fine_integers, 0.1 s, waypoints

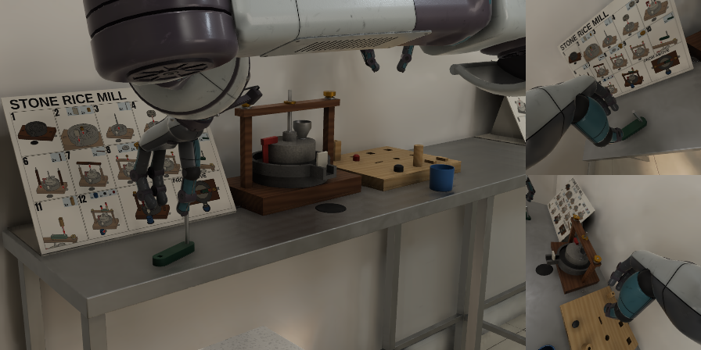R 687 -272 294, 1 0 -100, 76 64 1, 40, tips 21 28 153, 34 88 154, 10 88 155. L 554 425 107, 4 1 -100, -97 -26 -4, 40, tips 21 -28 153, 34 -88 155, 9 -89 154. Base. Camera -373 957 419, 76 -60 -25, -62 -78 0
68669,-27197,29441,13186,28381,98,4039,2126,2753,15290,3385,8834,15434,954,8831,15459,55403,42489,10694,-24648,18980,-356,4049,2141,-2776,15318,3419,-8847,15464,917,-8883,15408,0,0,0

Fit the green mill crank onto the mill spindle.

68710,-27158,29399,13187,28383,87,4078,2158,2716,15289,3393,8844,15437,954,8819,15458,55036,43693,7047,-25430,17899,-360,4038,2136,-2754,15315,3371,-8920,15460,919,-8877,15412,8,48,-6
